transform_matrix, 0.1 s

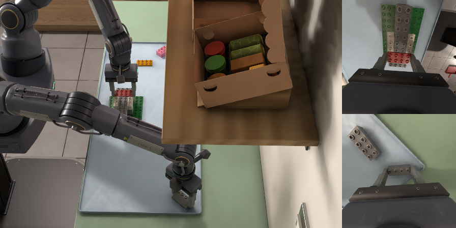R 652 -367 26, 0 0 -100, 72 -69 0, 62. L 435 31 92, 1 0 -100, -100 -1 -1, 62. Base. Camera 646 -1364 1449, -2 69 -72, 100 2 -1
right matrix: 0.689 0.725 -0.001 0.652 0.725 -0.689 0.004 -0.367 0.002 -0.003 -1.000 0.026; gripper: 0.062
left matrix: 0.012 -1.000 0.008 0.435 -1.000 -0.012 0.000 0.031 0.000 -0.008 -1.000 0.092; gripper: 0.062
base: 0.000 0.000 0.000

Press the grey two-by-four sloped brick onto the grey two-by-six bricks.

right matrix: 0.689 0.724 -0.001 0.652 0.724 -0.689 0.003 -0.367 0.002 -0.003 -1.000 0.025; gripper: 0.053
left matrix: 0.015 -1.000 0.006 0.435 -1.000 -0.015 -0.003 0.031 0.004 -0.006 -1.000 0.081; gripper: 0.053
